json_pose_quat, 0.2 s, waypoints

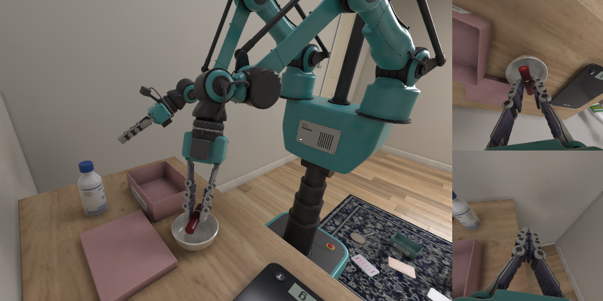R 768 -328 990, 79 -22 -57, -33 -94 -11, 0. L 755 58 958, 28 20 -94, -59 81 -1, 19. Camera 959 349 1269, -62 -66 -43, -75 66 7
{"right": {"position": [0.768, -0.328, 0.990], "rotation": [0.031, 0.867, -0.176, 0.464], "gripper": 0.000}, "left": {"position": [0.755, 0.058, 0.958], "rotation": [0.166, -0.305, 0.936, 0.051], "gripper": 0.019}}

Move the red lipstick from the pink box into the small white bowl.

{"right": {"position": [0.768, -0.328, 0.989]}, "left": {"position": [0.756, 0.058, 0.934], "rotation": [0.166, -0.304, 0.936, 0.056], "gripper": 0.014}}
